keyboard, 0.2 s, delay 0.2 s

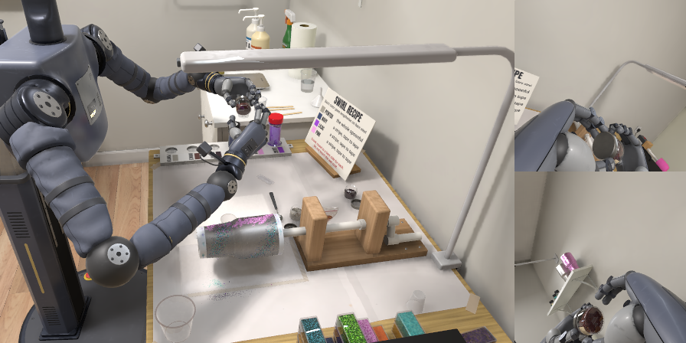R -16 499 1017, -17 -16 97, 85 -52 6, 56, tips 15 11 125, 23 82 126, 7 82 126, -10 40 66, -21 39 59. L -24 492 1067, 18 16 -97, -97 17 -15, 32, tips 14 -23 124, 24 -70 126, 7 -70 125, -10 -43 56, -22 -41 51. Base. Camera 811, 2 56 83, 100 -3 0

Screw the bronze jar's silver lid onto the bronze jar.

R> x12 thumb 0 1 0 index 0 -2 0 middle 0 -2 0 L> x15
